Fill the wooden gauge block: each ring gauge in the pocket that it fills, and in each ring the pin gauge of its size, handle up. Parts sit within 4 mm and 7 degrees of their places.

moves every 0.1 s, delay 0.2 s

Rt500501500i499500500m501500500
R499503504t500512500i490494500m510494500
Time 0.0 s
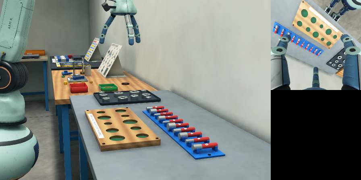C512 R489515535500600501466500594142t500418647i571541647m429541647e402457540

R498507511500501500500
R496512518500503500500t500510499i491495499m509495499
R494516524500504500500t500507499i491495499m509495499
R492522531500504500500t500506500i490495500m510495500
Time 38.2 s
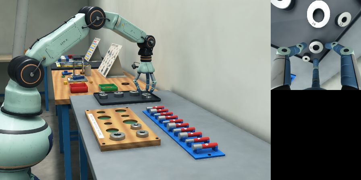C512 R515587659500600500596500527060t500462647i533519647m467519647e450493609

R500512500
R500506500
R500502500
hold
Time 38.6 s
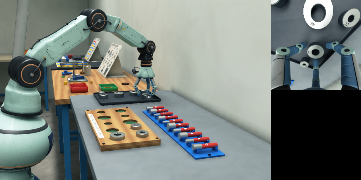C512 R515594659500600500596500527062t500461647i534520647m467520647e452496610

hold
R500501500t500506500i495497500m506496500
Rt500512500i490494500m510494500
R500501500t500503499i497498499m504498499
R500501500t500512496i485492495m515491494
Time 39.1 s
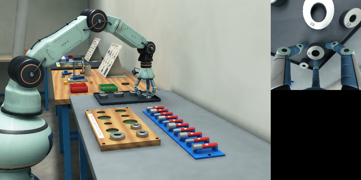C512 R515594659500600500596500527056t500465647i532518647m469518647e452496610

Rt500520492i476486488m525485487
R500499500t500526489i470483483m532481482
Rm531481482
R500497500
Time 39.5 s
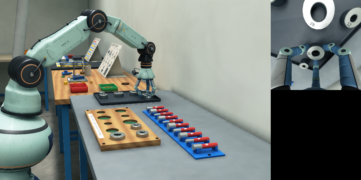C512 R515595659500600500596500527043t500471646i525514645m474515646e452497610

R500493500t500524489i472484485m529482483
R500487499i473485485
R498479494
R494473486t500523490m528482484
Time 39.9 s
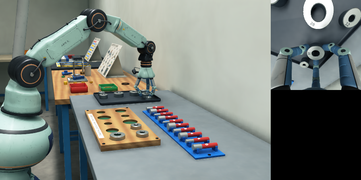C512 R515593659500600500596500527042t500471646i525514645m475515646e452496610

R488480470
R483492456
R481497450
R481498450
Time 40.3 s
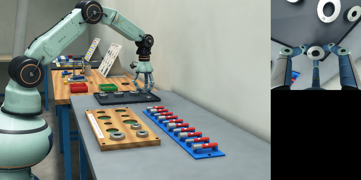C512 R511585649500600500596499527042t500471646i525514645m475515646e447487604

R481498450
R481498449
R481498450
R481498450i474485486
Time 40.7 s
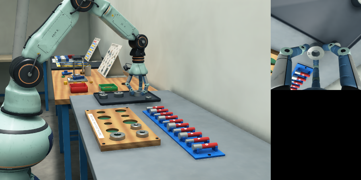C512 R503584627501600501596499527042t500471646i525514645m475515646e440475592

R481498450
R481498450
R481498450
R481498452
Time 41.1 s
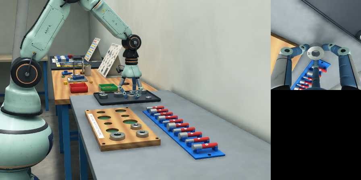C512 R495584605501600501596499527042t500471646i525514645m475515646e432467582

R483498456
R486498463
R491499475
R495499485
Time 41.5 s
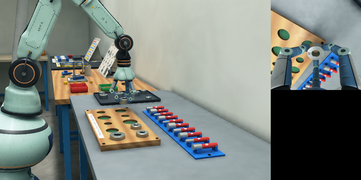C512 R487583584501600501596499527042t500471646i525514645m475515646e424462574

R498499493
hold
hold
hold
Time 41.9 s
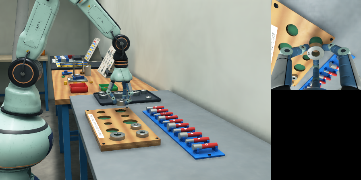C512 R485583578501600500596499527042t500471646i525514645m475515646e421461572

hold
hold
Ri473486486m527481484
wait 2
R498503502
R497508503
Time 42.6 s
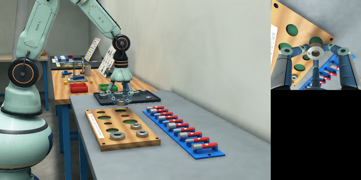C512 R485583579500600500596500527042t500471646i524514645m474515646e421461572

R497511504
R497512504
R498511502
R499509500
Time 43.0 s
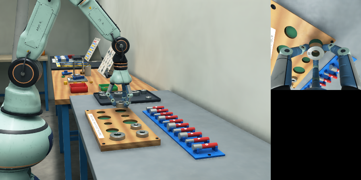C512 R484586580500600500596500527042t500471646i524514645m474515646e423461572

R501506500
R500504500
R500502500
Ri475485487m528483485
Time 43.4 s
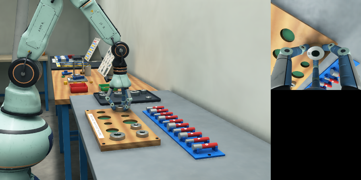C512 R484591580500600500596500527042t500471646i524514645m474515646e426463573

R500500500
hold
R500501500t500517493i480489491m521486490
R500500500t500506498i493496498m508495498
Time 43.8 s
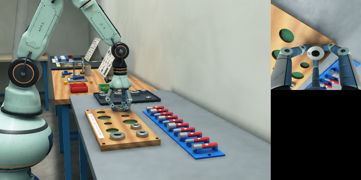C512 R484591580501600500596500527042t500471646i524514645m474515646e426463573

Rt500499500i501500500m499500500
R500499500t500497500i502502500m497501500
R500498500t500496500i504503500m496502500
R500494500t500493500i507504500m494504500
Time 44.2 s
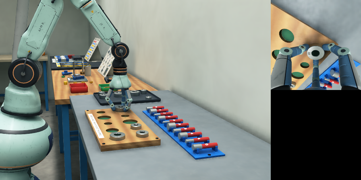C512 R484591580501600500596499527044t500469646i525514646m474515646e426463573

R500490501
R497484508500503500500
R494482518500507500500i502501500
R489488531500511500500i501501501
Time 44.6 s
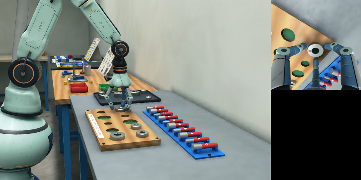C512 R484589580501600500596500527058t500462646i532518646m468519646e424462573

R486497542500515500500
R484501548500517500500
R484501549501517500500
R484501548501517500500
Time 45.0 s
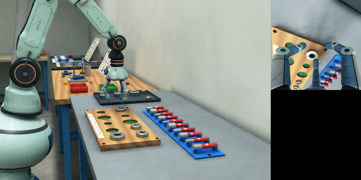C512 R479584593501600499599499511062t500461646i534519647m466520646e419460575

R484501548501517501500
R484501549501517501500
R484501549501517500500
R483502548501517500500
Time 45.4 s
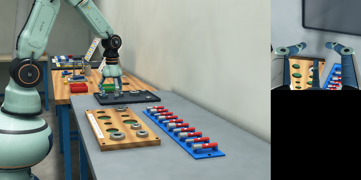C512 R472584614500600499599499485062t500461646i534520647m466520646e419461580

R483502549502517500500
R484501548502517500500
R485501547501517500500
R486501541501515500500
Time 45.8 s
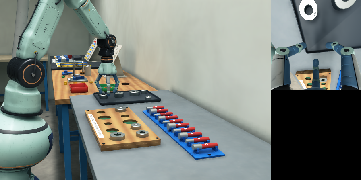C512 R465584636501600499592499460062t500461646i534520647m466520646e421463588

R488501534501512501500
R492501524501508501500
R496501514501505500500
R498500506
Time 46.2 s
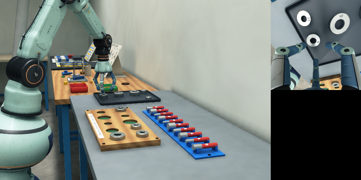C512 R458585654500600499580499440062t500461646i534520647m466520646e422467597

R499500502
hold
hold
hold
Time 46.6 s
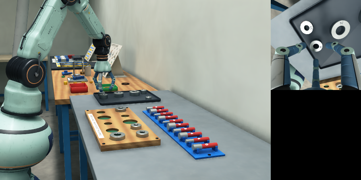C512 R457585657500600500578500437062t500461646i534520647m466520646e422468599

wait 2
R500502500500499500500t500501500i497498499m503498500
R501504500500497500500t500505499i492495498m508495498
R501508500500495500500t500502500i497498499m503498500
R501512500500494500500t500500501i502501501m498501501
R500515501500495500500t500498501
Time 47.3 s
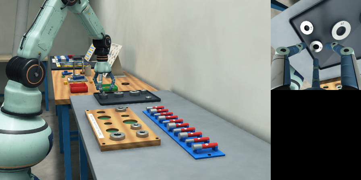C512 R457586657500600500579500439056t500463646i531518646m469518646e422468600

R500515501
R500512500
R500509500
hold
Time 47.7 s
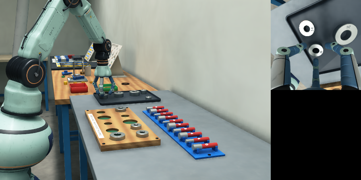C512 R457592658500600500583500444059t500463647i532518647m468519647e424470603

R500501500
hold
hold
Rt500512500i490494500m510494500
R500501500t500507499i491495498m509495498
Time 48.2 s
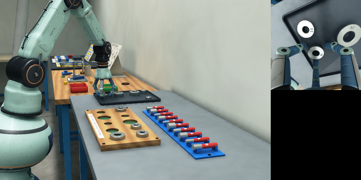C512 R457594658500600500583500444059t500463647i532519647m468519647e425471604

Rt500503500i496498500m504498500
R500501500t500502499i498499499m503498499
Rt500513496i485491494m516491494
R500500500t500523491i473485486m527484486
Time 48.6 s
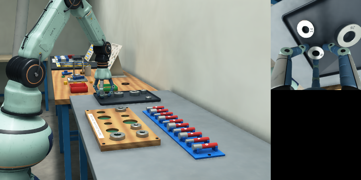C512 R457594657500600500583500444045t500470646i526515646m473515647e425471604

R500499500t500526488i468482481m532481480
R500497500i469483482m531482481
R500493500t500523489i471484483m531483482
R500487499t500522490i473484484m529484483
R501479493500499500500t500521491i473485485m529485484
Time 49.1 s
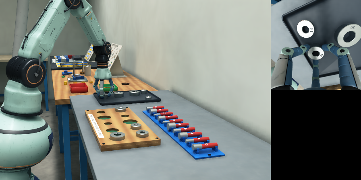C512 R457594657500600500583500444039t500473646i523513646m475514646e425471604

R502474484500497500500
R505482468500494500500i474485485
R507493454499492500500
R508498448499491500500t500520491i474486486m528485485
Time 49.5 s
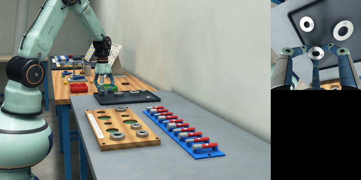C512 R458586654500600500584500446039t500473646i523513646m475514646e422467598

R508499447499491500500
R508499446499491501500
R508499446499491501500
R508499446499491500500
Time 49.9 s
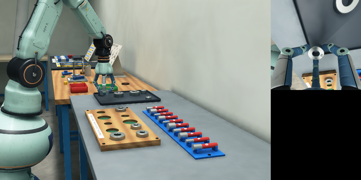C512 R461584633500600500590500457039t500473646i524513646m475514646e418462586

R508499447499491500500
R508499446499490500500
R508499446499490500500
R508499446499491500500
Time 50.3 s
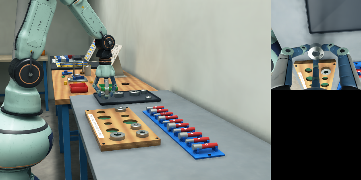C512 R465584609500600501595500470039t500473646i524513646m475514646e414459576

R508499446499491500500
R508499446499491500500
R508499446499491500500
R509499446499490500500
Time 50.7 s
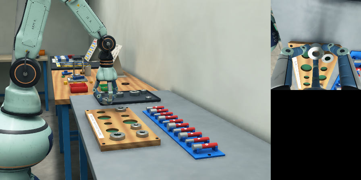C512 R469584586500600501599500484039t500473646i524513646m475514646e411457571

R509499447499490500500
R508499446498491500500
R508499446498491500500
R509499446499491500500i474487486m528487485
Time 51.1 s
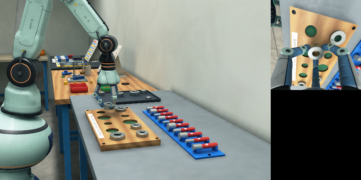C512 R472583562500600501600500499039t500473646i524513646m475514646e413458568

R509499445499491500500
R509499446499490500500
R509499448499491500500
R507499453499492500500
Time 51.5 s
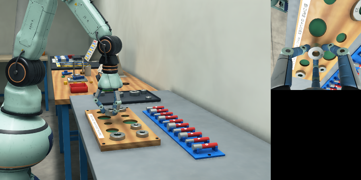C512 R476583538500600501599500512039t500473645i524513646m475514646e419459563

R506500460499493500500
R505500471499495500500
R503499483499497500500
R502499492i473487486m529486485
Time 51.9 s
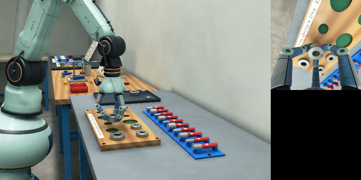C512 R479583518500600501597500525039t500473645i524513646m475514646e426463555

hold
hold
hold
hold
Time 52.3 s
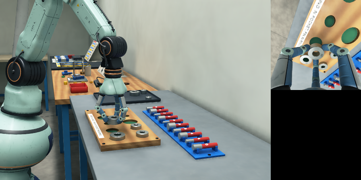C512 R480583513500600500596500527039t500474645i524514646m475514646e427464553

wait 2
R498504502
R496508503
R496511504t500519492i473488486m529487485
R497512503
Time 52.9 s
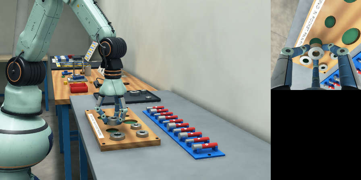C512 R480584514500600500596500527039t500474645i524514646m475514646e427464553

R498511502
R500508500
R500506500
R500505500
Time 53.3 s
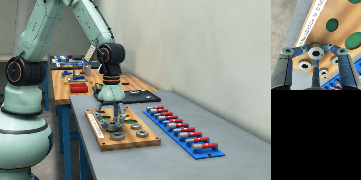C512 R478589515500600500596500527039t500474645i524514646m475514646e429465552

R500503500m528488485
hold
hold
Rt500510496i486494494m515494494
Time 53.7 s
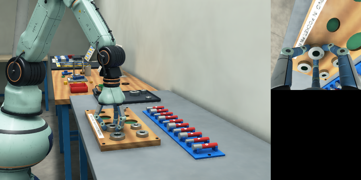C512 R479591515500600500596500527039t500474645i524514646m475514646e431465552

Rt500499500i499500500m500500501
R500499500t500498500i502501500m498501500
R500498500t500496500i503502500m497502500
R500494500t500493500i506504500m494504500
R500488502t500492500i506504500m494504500
R500484513m496502500
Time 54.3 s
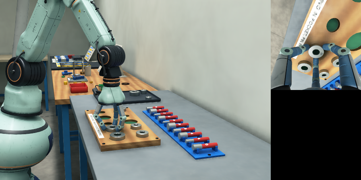C512 R478591515500600500596500527045t500471646i526515646m473516646e430465552

R500483526t500497501i502501500
R500489540t500499501
R500496550
R499500555
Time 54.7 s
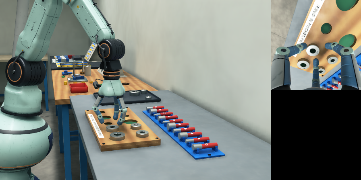C512 R478584521500600500596500527059t500463646i532519646m468519646e425462556

R499501556
R500501556
R501501555
R500501556
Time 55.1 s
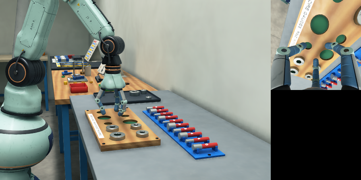C512 R478583544500600499596500527059t500462647i532519646m468519646e419460565

R500500556
R500500556
R501501556
R501501556
